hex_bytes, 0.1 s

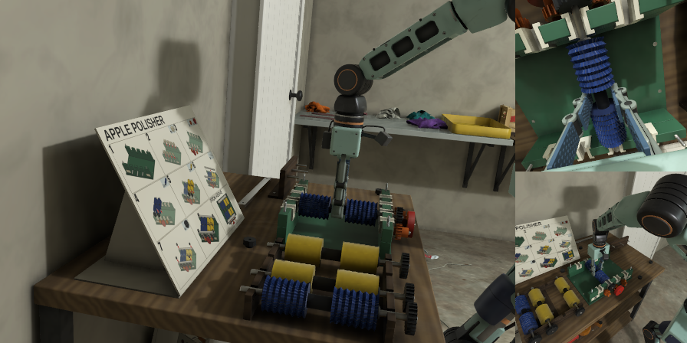R 205 325 1079, -1 100 0, -23 0 -97, 34. Base. Camera 400, 2 23 97, 100 -7 0

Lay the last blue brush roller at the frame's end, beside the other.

7FF80178D800800800C0C800800800
